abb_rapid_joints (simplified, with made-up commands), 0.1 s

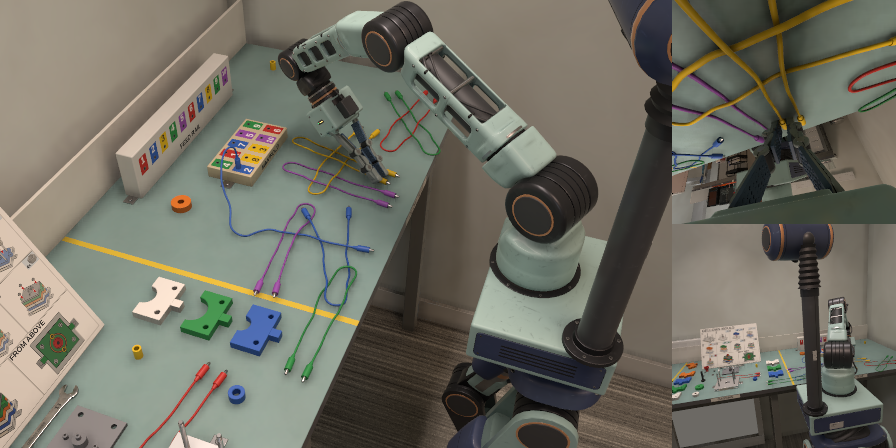R joints 23 60 -10 68 -3 97 -14, 392 -242 953, -68 19 -71, -28 -96 0, 10. Torso joints 406. Base. Camera 25 926 1928, 27 -68 -68, -93 -36 0
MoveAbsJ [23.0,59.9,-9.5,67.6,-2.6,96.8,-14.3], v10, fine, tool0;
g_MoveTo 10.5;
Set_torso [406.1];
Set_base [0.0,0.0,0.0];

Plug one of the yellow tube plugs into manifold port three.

MoveAbsJ [22.9,58.9,-9.6,67.4,-2.7,97.9,-14.4], v40, fine, tool0;
g_MoveTo 0.0;
